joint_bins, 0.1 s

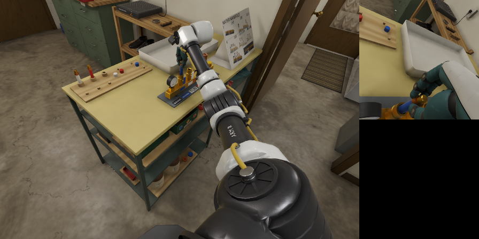R joints 49 50 60 32 -71 6, 561 -671 177, 7 -4 -100, 86 -50 8, 8, tips 16 35 123, 24 56 124, 5 59 124, -10 43 56, -22 42 51. Torso joints 305. Base. Head -50 44. Camera 98 -63 606, 40 -55 -73, -76 -64 6

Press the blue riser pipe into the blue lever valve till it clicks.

129 129 130 128 126 129 0 128 128 128 128 128 128 128 128 128 128 128 128 128 128 128 128 128 128 128 128 128
